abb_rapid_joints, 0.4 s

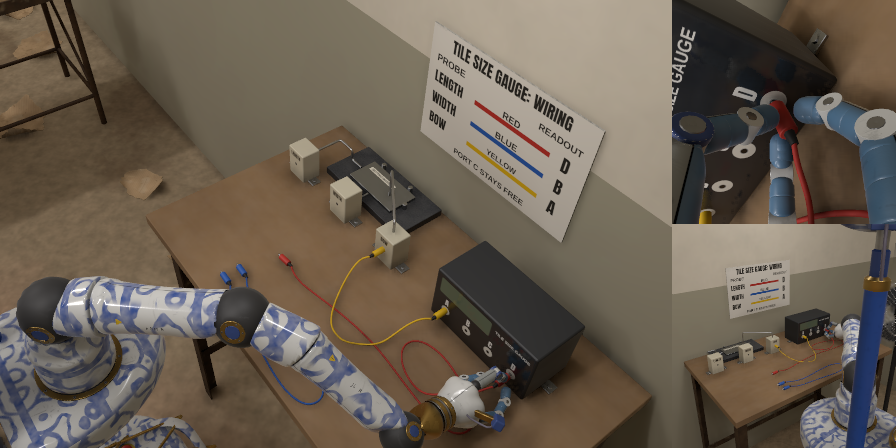R joints 44 75 -23 53 -63 -59 -120, 665 -504 44, 96 -4 -29, -29 1 -96, 17, tips 0 -13 143, 17 7 145, -16 7 145. Torso joints 497. Base. Camera 24 -820 1166, 42 53 -73, 80 -61 1
MoveAbsJ [43.5,74.9,-22.9,53.4,-63.2,-58.8,-119.9], vmax, fine, tool0;
g_MoveTo 16.5;
Set_thumb [0.0,-12.6,143.4];
Set_index [17.0,6.8,145.2];
Set_middle [-16.3,7.3,145.4];
Set_torso [497.1];
Set_base [0.0,0.0,0.0];

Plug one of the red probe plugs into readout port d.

MoveAbsJ [43.9,75.4,-22.8,52.8,-63.4,-59.5,-119.5], vmax, fine, tool0;
g_MoveTo 17.5;
Set_thumb [0.0,-19.6,146.3];
Set_index [13.0,7.4,146.3];
Set_middle [-13.4,7.5,146.5];
Set_base [-0.1,0.0,0.0];
